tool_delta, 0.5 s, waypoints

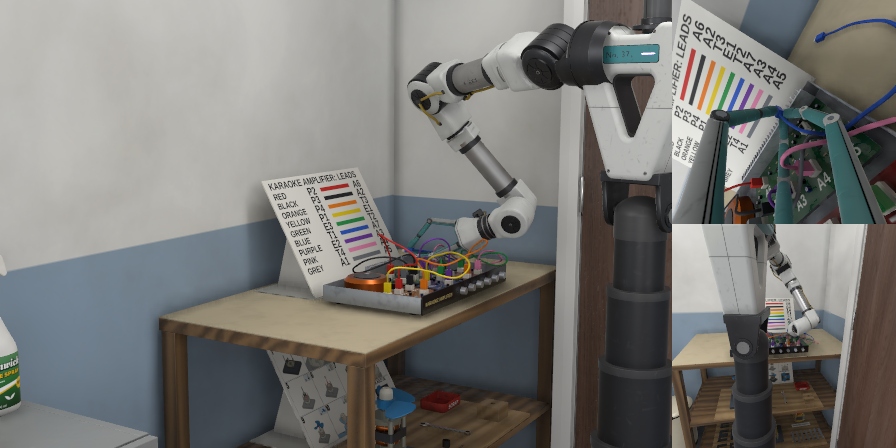R 195 439 2465, -78 37 51, 31 93 -21, 5, tips 0 -18 199, 5 1 200, -3 1 200. Base. Camera 1345, 0 15 99, 100 0 0

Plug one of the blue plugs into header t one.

R500478490500500500505t500510497i485493493m515492493 B500500500
